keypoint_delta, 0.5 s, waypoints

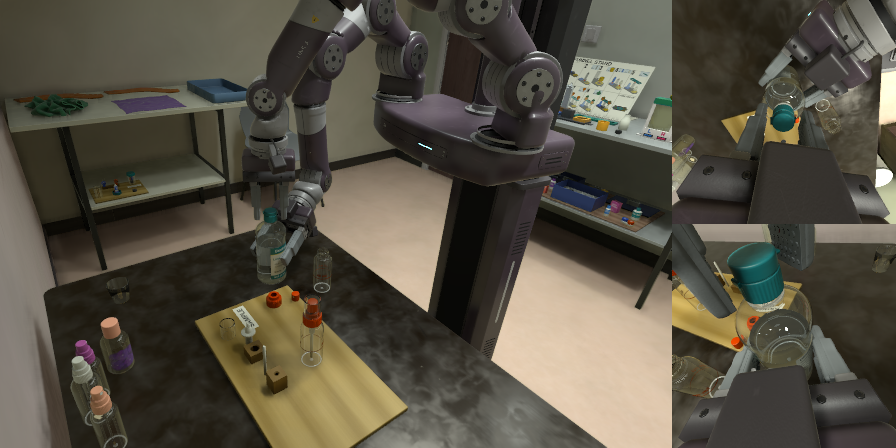R -116 474 726, -37 42 -83, -91 0 41, 62. L -114 377 727, -1 100 0, 99 1 13, 40. Base. Camera 537, 2 48 88, 100 -4 0

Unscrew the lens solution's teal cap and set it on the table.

R500500500495500503505500498 L500501500476499443524499556 B500500500
